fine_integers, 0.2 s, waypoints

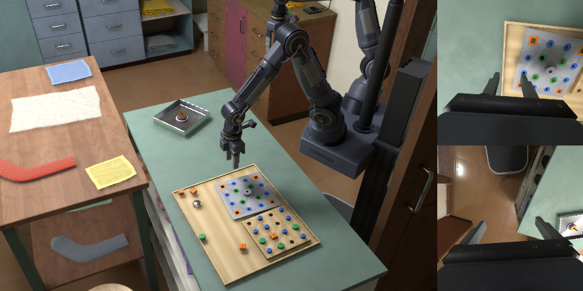R 445 -1 309, 0 0 -100, 0 100 0, 110. L 239 534 90, 0 0 -100, -93 36 0, 46. Base. Camera -536 1451 1157, 52 -57 -64, -74 -67 -1
44549,-99,30893,3,-31390,22,11000,23896,53450,8985,17742,-25915,71,4588,0,0,0

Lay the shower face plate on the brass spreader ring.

44568,-121,30890,1,-31405,10,11000,14810,56470,8046,17715,-25922,135,4588,5,40,2
